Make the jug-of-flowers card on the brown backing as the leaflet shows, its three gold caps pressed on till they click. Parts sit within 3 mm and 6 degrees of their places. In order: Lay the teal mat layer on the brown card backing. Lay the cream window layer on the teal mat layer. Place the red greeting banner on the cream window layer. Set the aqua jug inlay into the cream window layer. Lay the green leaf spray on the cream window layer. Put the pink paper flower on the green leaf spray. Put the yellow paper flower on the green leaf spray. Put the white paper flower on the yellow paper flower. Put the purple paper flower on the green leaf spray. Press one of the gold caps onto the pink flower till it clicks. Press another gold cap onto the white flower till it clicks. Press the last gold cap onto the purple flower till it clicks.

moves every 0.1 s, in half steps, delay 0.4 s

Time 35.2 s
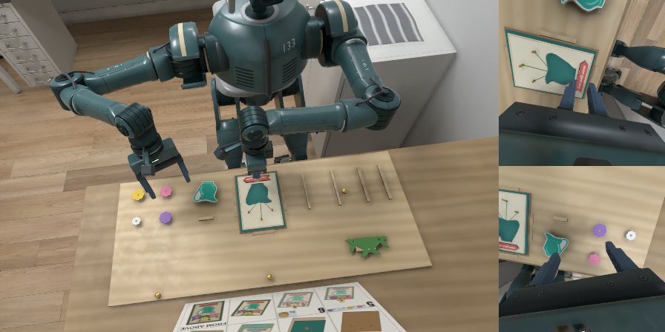C560 R437691344515595472411500454085e372659404 L493701362498600500490499599022e566655377

R531508509 L600498492500500511500
R530508510500496500500 L600502492500500511500
R530512510500496500500 L600502492500500511500
R529516508500496500500 L600500492500500511500
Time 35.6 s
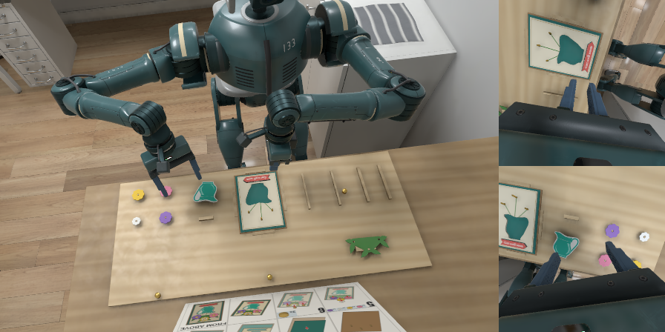C560 R445692347515595473413500451085e375659399 L505688360490600499490500599022e580652381

R526522507500496500500 L600500492500500511500
R520524507500496500500 L598500493499502509500
R512524504500494500500 L587502492497500510500
R507524502e500502500 L574502493498500511500
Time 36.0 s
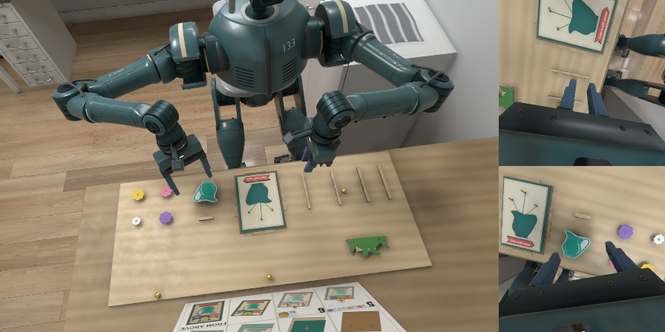C560 R452694349516595473415500448085e377659395 L529688358481598498489500599022e601657390

R503520501500496500500e499500503 L556504496499500509500
R500512500e499500503 L535506497500500506500
R497506499 L516506498
L506506498
